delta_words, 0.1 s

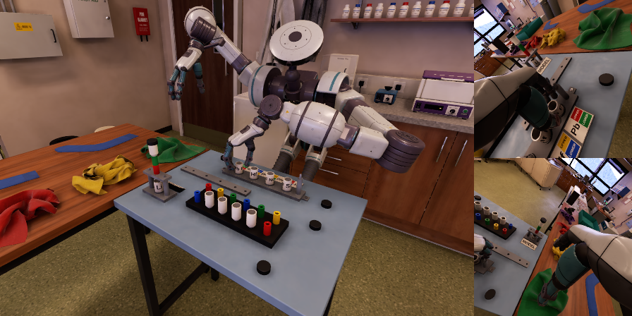R -188 223 1037, 0 100 0, -59 0 -81, 119, tips 21 -14 152, 30 130 154, 6 130 155. L 16 470 898, -1 100 -1, 94 1 33, 41, tips 21 -27 153, 34 -89 155, 9 -89 155. Camera 1374, 0 45 90, 100 -1 0

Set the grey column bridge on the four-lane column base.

R right 0 L up 22 open 1t500501500i500501500m500500500
